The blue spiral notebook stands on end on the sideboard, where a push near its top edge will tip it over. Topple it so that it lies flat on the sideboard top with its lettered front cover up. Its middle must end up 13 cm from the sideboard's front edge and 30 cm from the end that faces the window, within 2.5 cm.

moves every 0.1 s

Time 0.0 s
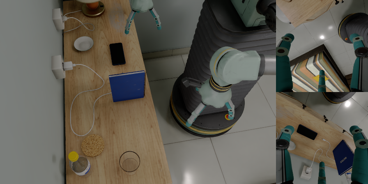C559 R504684448500600500517500401142t500418647i571541647m429541647e527627515 L557677337500600500483500598142t500582647i571459647m429459647e627609336

R501499501 L501498501
R500501497498499501500
R498505491496496501500
R496510482493493502500
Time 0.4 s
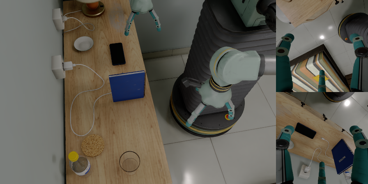C559 R504685446500600498519498402142t500418647i571541647m429541647e527628514 L557677337500600500483500598142t500582647i571459647m429459647e627609336

R493515474490491502500
R491521467487489503500
R490527463486488503500
R490532463486489504500
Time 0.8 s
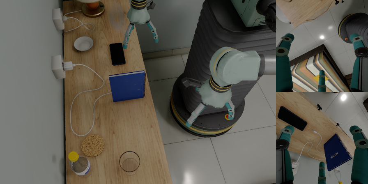C559 R500694432498598481534483407142t500418647i571541647m429541647e526637510 L557677337500600500483500598142t500582647i571459647m429459647e627609336

R492534466488490503500
R494532474491493502500
R497527482494496502500
R499519490497498501500
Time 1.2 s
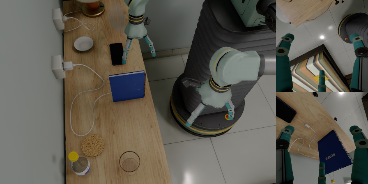C559 R497706422498596471542475413142t500418647i571541647m429541647e526649505 L557677337500600500483500598142t500582647i571459647m429459647e627609336

hold
hold
hold
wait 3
R502498503
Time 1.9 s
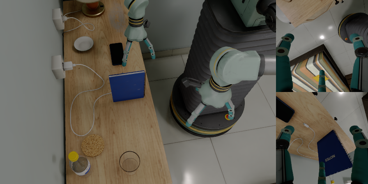C559 R497707421498596471543474413142t500418647i571541647m429541647e526651504 L557677337500600500483500598142t500582647i571459647m429459647e627609336

R502497503
hold
hold
hold
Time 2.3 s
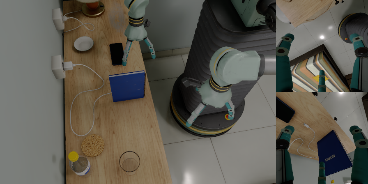C559 R497707421498596471542474413142t500418647i571541647m429541647e526651504 L557677337500600500483500598142t500582647i571459647m429459647e627609336

R503498491
R506498480500500501500
R508498471
R508498468 L502499501
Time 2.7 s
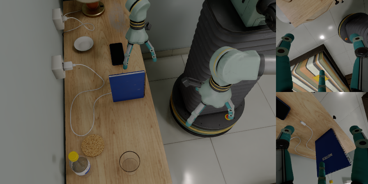C559 R498707417497596471543475413142t500418647i571541647m429541647e528650498 L557677338500600500483500598142t500582647i571459647m429459647e627609336

R507498471
R506498476
R505498480
R504498483
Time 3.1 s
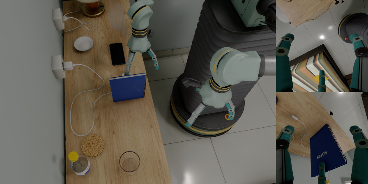C559 R500707405497596471543475413142t500418647i571541647m429541647e532650486 L557677337500600500483500598142t500582647i571459647m429459647e627609336

R502494498
R499489515
R496483534
R494479544
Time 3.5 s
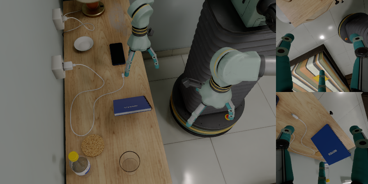C559 R500704407497596471543475413142t500418647i571541647m429541647e531648490 L557677337500600500483500598142t500582647i571459647m429459647e627609336

R493477549
R494478547
R496481540
R497485530
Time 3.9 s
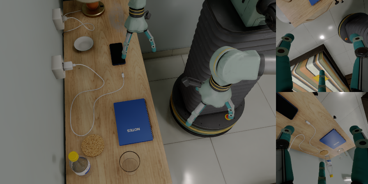C559 R497697423496595470543475413142t500418647i571541647m429541647e525643507 L557677338500600500483500598142t500582647i571459647m429459647e627609336

R499491517
R500495508
hold
hold
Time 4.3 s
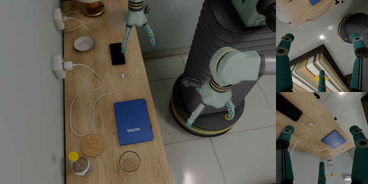C559 R496694428497596471543475413142t500418647i571541647m429541647e525642511 L557677337500600500483500598142t500582647i571459647m429459647e627609336

hold
hold
hold
R501499501
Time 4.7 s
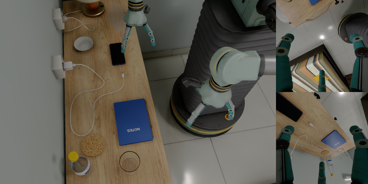C559 R496694428497596471543475413142t500418647i571541647m429541647e525642511 L557677338500600500483500598142t500582647i571459647m429459647e627609336

hold
hold
hold
hold
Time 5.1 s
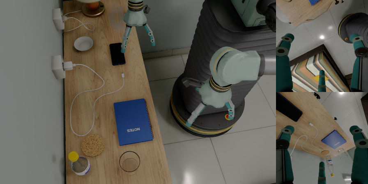C559 R496694428497596471543475413142t500418647i571541647m429541647e525642511 L557677338500600500483500598142t500582647i571459647m429459647e627609336

done
